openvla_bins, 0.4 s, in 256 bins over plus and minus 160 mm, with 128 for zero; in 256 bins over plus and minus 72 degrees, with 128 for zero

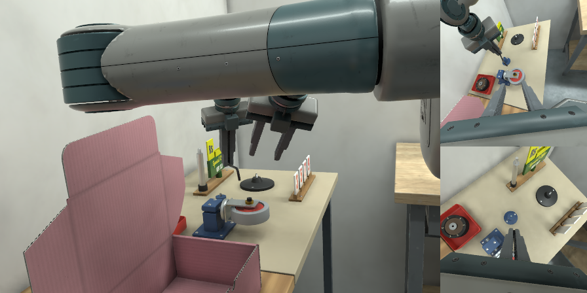R 21 39 1167, 2 84 54, 95 -18 26, 5. L 99 10 913, -13 58 80, 98 19 3, 44. Base. Camera 494, -8 -97 -24

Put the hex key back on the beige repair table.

89 125 147 118 104 115 0 128 128 128 128 128 128 88 128 128 128
